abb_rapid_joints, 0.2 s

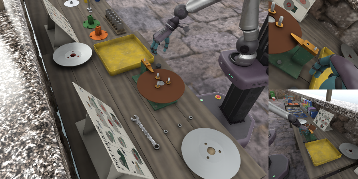R joints 47 17 32 104 18 30 -45, 541 -95 912, 0 0 -100, 97 22 0, 46, tips 15 16 124, 24 77 125, 6 77 125, -10 40 66, -22 40 59. Torso joints 537. Base. Camera 916 858 1674, -16 -66 -73, -98 22 1
MoveAbsJ [47.2,17.4,32.4,104.1,18.5,30.2,-45.0], vmax, fine, tool0;
g_MoveTo 45.8;
Set_thumb [15.1,16.5,124.2];
Set_index [23.9,77.1,125.1];
Set_middle [6.3,77.4,125.1];
Set_ring [-9.7,40.2,65.9];
Set_little [-21.7,39.6,59.1];
Set_torso [536.7];
Set_base [0.0,0.0,0.0];

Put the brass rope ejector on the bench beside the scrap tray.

MoveAbsJ [39.7,17.6,29.6,95.3,12.1,36.4,-34.4], vmax, fine, tool0;
g_MoveTo 45.6;
Set_thumb [15.0,16.6,124.2];
Set_index [23.8,77.3,125.1];
Set_middle [6.3,77.6,125.1];
Set_ring [-9.7,40.3,66.0];
Set_little [-21.6,39.6,59.1];
Set_base [0.0,-0.1,0.0];
